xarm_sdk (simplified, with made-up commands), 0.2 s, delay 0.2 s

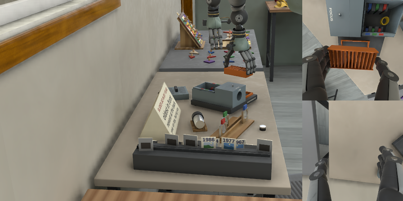R 396 -412 196, 0 0 -100, 0 100 0, 126, tips 0 -75 145, 23 74 147, 0 74 147, -23 74 147. L 365 -34 160, 0 0 -100, 66 -75 0, 113, tips 0 66 146, 23 -65 147, 0 -65 147, -23 -65 147. Base. Camera 880 1815 702, -6 -94 -34, -100 8 -6
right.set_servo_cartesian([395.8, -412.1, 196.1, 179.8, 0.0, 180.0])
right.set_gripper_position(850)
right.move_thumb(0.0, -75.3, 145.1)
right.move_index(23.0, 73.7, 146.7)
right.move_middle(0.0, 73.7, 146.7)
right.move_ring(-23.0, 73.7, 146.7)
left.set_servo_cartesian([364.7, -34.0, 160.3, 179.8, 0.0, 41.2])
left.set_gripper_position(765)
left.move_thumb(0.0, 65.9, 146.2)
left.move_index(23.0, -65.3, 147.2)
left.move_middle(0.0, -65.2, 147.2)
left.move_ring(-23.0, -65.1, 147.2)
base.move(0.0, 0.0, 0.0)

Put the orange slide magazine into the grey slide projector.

right.set_servo_cartesian([396.1, -411.1, 196.6, 179.8, 0.0, 180.0])
left.set_servo_cartesian([362.8, -56.6, 92.5, 179.6, 0.2, 43.6])
left.set_gripper_position(665)
left.move_thumb(0.0, 53.8, 148.4)
left.move_index(23.0, -59.5, 148.7)
left.move_middle(0.0, -59.5, 148.7)
left.move_ring(-23.0, -58.8, 148.6)
base.move(0.0, 0.1, 0.0)
